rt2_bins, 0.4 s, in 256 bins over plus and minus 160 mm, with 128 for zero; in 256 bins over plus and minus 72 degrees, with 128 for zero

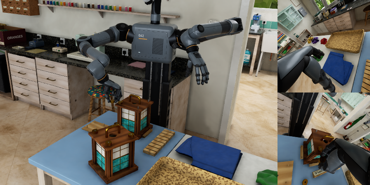R 526 -93 222, 2 -2 -100, -64 76 -3, 19, tips 16 27 124, 25 63 126, 6 62 124, -14 42 57. L 452 336 389, 0 -1 -100, -71 -70 1, 96, tips 17 13 122, 29 -106 123, 6 -107 125, -18 -107 121. Base. Camera 1789 485 824, -88 -29 -37, -33 94 3

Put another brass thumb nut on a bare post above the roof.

0 67 148 166 127 128 165 244 128 128 128 128 128 128 128 128 128 128 128 128 128 128 128 128 128 128 0 128 128 128 128 128 128 128 128 128 128 128 128 128 128 128
